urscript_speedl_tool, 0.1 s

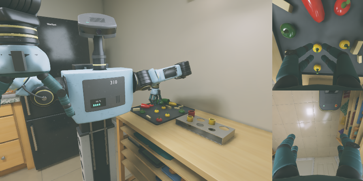R -208 111 265, 0 100 0, 84 0 54, 112, tips 19 -66 131, 19 66 131, -19 66 131, -19 -66 131. L 158 388 1146, 0 100 0, 78 0 62, 20, tips 19 18 132, 19 -19 132, -19 -18 131, -19 18 131. Base. Camera 1330, 0 23 97, 100 1 0

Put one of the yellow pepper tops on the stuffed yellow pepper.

speedl(in_tool([0.000, 0.000, 0.000, 0.00, 0.00, 0.00]), a=5) # right
rq_move(0) # right
set_thumb([0.000, 0.000, 0.000]) # right
set_index([0.000, 0.000, 0.000]) # right
set_middle([0.000, 0.000, 0.000]) # right
set_ring([0.000, 0.000, 0.000]) # right
speedl(in_tool([0.000, -0.010, 0.081, 0.00, 0.00, 0.00]), a=5) # left
rq_move(208) # left
set_thumb([0.000, 0.000, 0.000]) # left
set_index([0.000, 0.000, 0.000]) # left
set_middle([0.000, 0.000, 0.000]) # left
set_ring([0.000, 0.000, 0.000]) # left
set_base([0.000, 0.000, 0.00])
